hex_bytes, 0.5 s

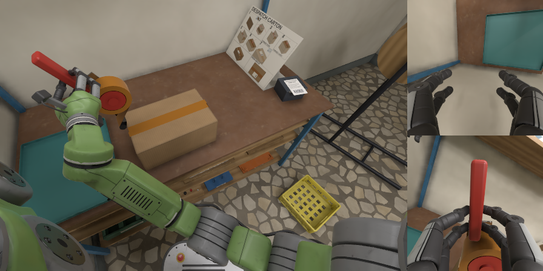R -334 323 392, -46 0 89, 78 -48 40, 16, tips 19 -14 146, 18 18 146, -18 15 146, -18 -17 146. L -691 243 392, -16 94 30, 43 34 -83, 86, tips 18 51 147, 18 -51 147, -18 -51 147, -18 51 147. Base. Head 0 55. Camera 729, 0 82 57, 100 0 0

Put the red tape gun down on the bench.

81B8A57FE804804856FEA80080080080D7F380080080080080D8057FF800800800800800800507800800800800800800800800800800800800800800800800800
